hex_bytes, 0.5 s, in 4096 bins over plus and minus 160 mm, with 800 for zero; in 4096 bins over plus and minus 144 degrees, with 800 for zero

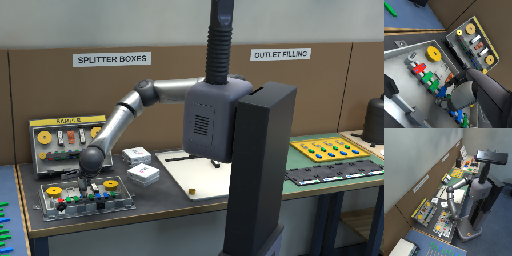R -306 817 1478, 1 100 4, -39 -3 92, 17, tips 13 18 105, 13 57 105, 6 38 53, -8 36 47. Base. Camera 857, 2 36 93, 100 -6 0

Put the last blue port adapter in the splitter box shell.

7F980F80E800800800F94800800800800800800800800800800800800800800800
